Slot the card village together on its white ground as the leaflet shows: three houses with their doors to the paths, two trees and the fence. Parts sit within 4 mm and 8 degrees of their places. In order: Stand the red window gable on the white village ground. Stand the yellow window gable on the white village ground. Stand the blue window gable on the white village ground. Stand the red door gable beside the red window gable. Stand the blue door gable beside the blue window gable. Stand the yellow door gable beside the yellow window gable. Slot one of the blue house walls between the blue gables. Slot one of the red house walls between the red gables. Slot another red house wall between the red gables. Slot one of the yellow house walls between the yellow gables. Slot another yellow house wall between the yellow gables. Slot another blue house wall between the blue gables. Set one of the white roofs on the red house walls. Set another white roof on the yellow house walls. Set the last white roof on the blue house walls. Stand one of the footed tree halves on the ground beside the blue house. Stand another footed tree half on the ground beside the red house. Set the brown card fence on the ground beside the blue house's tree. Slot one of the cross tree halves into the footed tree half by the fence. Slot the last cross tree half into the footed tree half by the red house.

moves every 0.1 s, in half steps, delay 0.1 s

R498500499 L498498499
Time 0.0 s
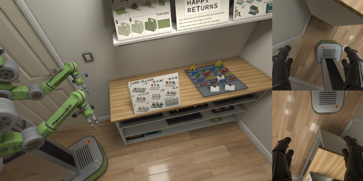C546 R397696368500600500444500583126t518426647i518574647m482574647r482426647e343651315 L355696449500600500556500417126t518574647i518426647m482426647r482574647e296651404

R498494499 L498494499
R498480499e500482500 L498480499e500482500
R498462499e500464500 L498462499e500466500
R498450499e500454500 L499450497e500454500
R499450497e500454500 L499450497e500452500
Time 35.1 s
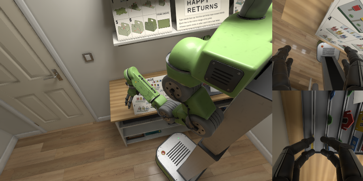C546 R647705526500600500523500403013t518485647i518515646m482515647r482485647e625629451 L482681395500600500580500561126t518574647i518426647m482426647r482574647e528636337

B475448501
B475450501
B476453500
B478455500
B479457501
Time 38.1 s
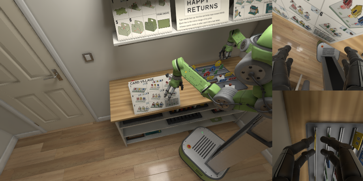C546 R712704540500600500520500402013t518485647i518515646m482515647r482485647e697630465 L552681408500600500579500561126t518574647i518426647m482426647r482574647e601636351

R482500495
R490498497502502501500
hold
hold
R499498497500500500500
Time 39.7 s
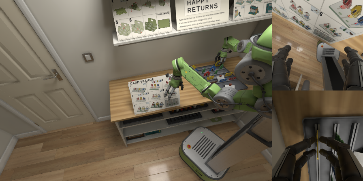C546 R708721541500600500517500401005t518490647i518511647m482511647r482490647e695633469 L552681408500600500579500561126t518574647i518426647m482426647r482574647e601636351

Rt500505500i500495500m500495500
Rt500502499i500497499m500496498r500504498
Rt500507496i500489494m500489494r500511494
Rt500512493i500482490m500482490r500518490
Rt500513493i500481490m500481490r500520489
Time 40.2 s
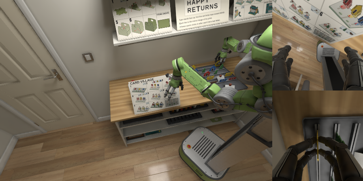C546 R708721541500600500517500401000t518493647i518508647m482508647r482493647e695633469 L552681408500600500579500561126t518574647i518426647m482426647r482574647e601636351

hold
R501496498r500519490
R501482498
R499464497
R497446496
R491432495
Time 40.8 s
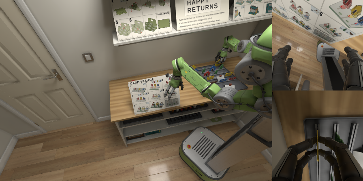C546 R708718541500600500517500401000t518494646i518507646m482507646r482494646e695633468 L552681408500600500579500561126t518574647i518426647m482426647r482574647e601636351

R480424492
R467426490
R457440487
R456456489
R463470490
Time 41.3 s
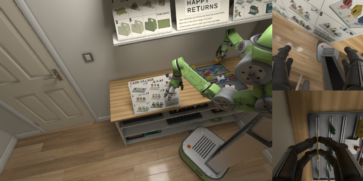C546 R701700540500600501517501401000t518494646i518507646m482507646r482494646e691631463 L552681408500600500579500561126t518574647i518426647m482426647r482574647e601636351

R474478493
R488490494
R496496495
hold
hold
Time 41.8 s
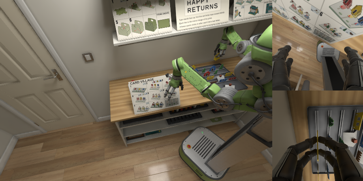C546 R696695539500600500517500401000t518494646i518507646m482507646r482494646e689631461 L552681408500600500579500561126t518574647i518426647m482426647r482574647e601636351

B501502500
B504508500
B508516500
B512524500
B516532500
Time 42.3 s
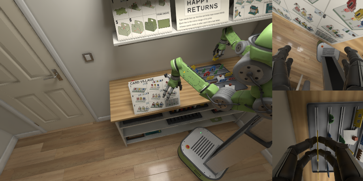C546 R691696538499600500517500401000t518494646i518507646m482507646r482494646e685631461 L548681407499600500579501561126t518574647i518426647m482426647r482574647e597636351

B520539501
B523545501
B525549500
R501498498 B527553500
B529557501
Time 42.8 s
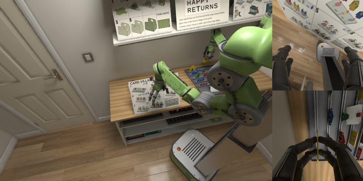C546 R663695533500600500517500401000t518494646i518507646m482507646r482494646e659631456 L519681402500600500579500561126t518574647i518426647m482426647r482574647e572636346

B530559501
B530559501
B529559501
B529557500
B528554500
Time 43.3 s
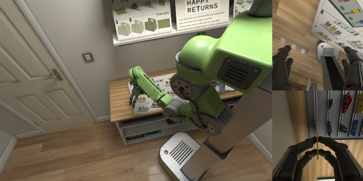C546 R626695526500600500518500402000t518494646i518507646m482507646r482494646e623631449 L483681394500600500579500561126t518574647i518426647m482426647r482574647e536636338

B526551501
B523546501
B520539500
B516533500
B513526500
